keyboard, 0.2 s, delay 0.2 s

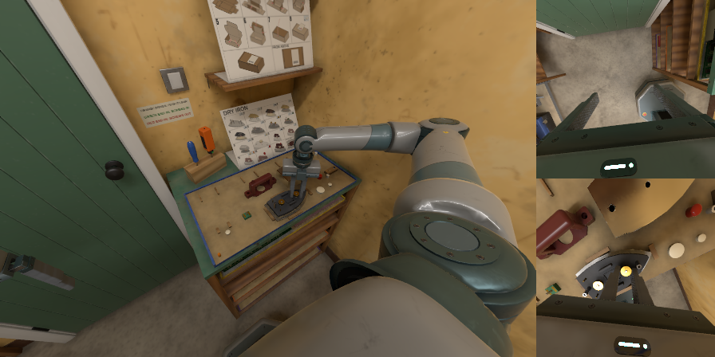R 117 561 481, 0 100 0, 100 0 -7, 25. L -533 479 90, 0 100 0, 83 0 56, 128. Base. Head -34 44. Camera 621, 0 70 71, 100 0 0

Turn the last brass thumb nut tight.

R> a2 e24 x5
